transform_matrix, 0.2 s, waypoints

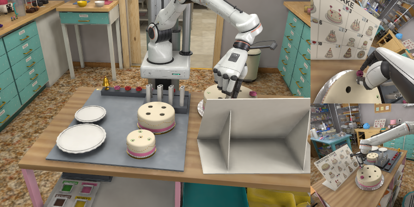R 697 360 120, 0 0 -100, 85 -53 0, 13, tips 21 43 177, 22 91 177, 10 64 89, -14 60 80, -31 59 72. Base. Camera 1763 181 694, -86 -11 -50, -12 99 -2
matrix: 0.532 0.847 -0.005 0.697 0.847 -0.532 0.001 0.360 -0.002 -0.004 -1.000 0.120; gripper: 0.013; thumb: 0.021 0.043 0.177; index: 0.022 0.091 0.177; middle: 0.010 0.064 0.089; ring: -0.014 0.060 0.080; little: -0.031 0.059 0.072
base: 0.000 0.000 0.000

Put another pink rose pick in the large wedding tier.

matrix: 0.533 0.846 -0.003 0.697 0.846 -0.533 0.000 0.359 -0.001 -0.002 -1.000 0.115; gripper: 0.000; thumb: 0.022 0.053 0.174; index: 0.023 0.083 0.175; little: -0.030 0.059 0.073
